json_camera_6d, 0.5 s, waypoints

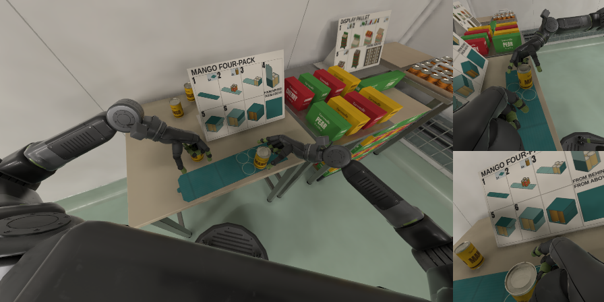R 144 8 571, -83 43 36, -18 -81 56, 71, tips 15 -12 123, 15 105 124, 6 43 74, -10 41 63, -21 38 57. L -93 39 473, 26 84 47, -86 42 -28, 48, tips 15 -4 125, 15 -89 126, 6 -44 75, -10 -40 66, -22 -39 60. Base. Head 12 54. Camera 555, -1 -56 -83
{"right": {"position": [0.144, 0.008, 0.571], "rotation": [-0.531, -0.397, -0.749, -0.177, -0.812, 0.556], "gripper": 0.071, "thumb": [0.015, -0.012, 0.123], "index": [0.015, 0.105, 0.124], "middle": [0.006, 0.043, 0.074], "ring": [-0.010, 0.041, 0.063], "little": [-0.021, 0.038, 0.057]}, "left": {"position": [-0.093, 0.039, 0.473], "rotation": [0.431, 0.336, -0.837, -0.865, 0.418, -0.278], "gripper": 0.048, "thumb": [0.015, -0.004, 0.125], "index": [0.015, -0.089, 0.126], "middle": [0.006, -0.044, 0.075], "ring": [-0.010, -0.040, 0.066], "little": [-0.022, -0.039, 0.060]}, "base": [0.000, 0.000, 0.000], "head": [0.202, 0.936]}

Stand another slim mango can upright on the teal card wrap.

{"right": {"position": [0.153, -0.016, 0.546], "rotation": [-0.553, -0.334, -0.763, -0.232, -0.818, 0.526], "gripper": 0.055, "thumb": [0.015, -0.001, 0.126], "index": [0.015, 0.094, 0.126], "middle": [0.006, 0.043, 0.074], "ring": [-0.010, 0.040, 0.066], "little": [-0.021, 0.039, 0.059]}, "left": {"position": [-0.110, 0.005, 0.502], "rotation": [0.559, 0.260, -0.788, -0.760, 0.540, -0.361], "gripper": 0.052, "thumb": [0.015, -0.002, 0.125], "index": [0.015, -0.093, 0.126], "middle": [0.006, -0.044, 0.075], "ring": [-0.009, -0.040, 0.065], "little": [-0.022, -0.039, 0.059]}, "base": [0.000, 0.000, -0.001], "head": [0.197, 0.936]}
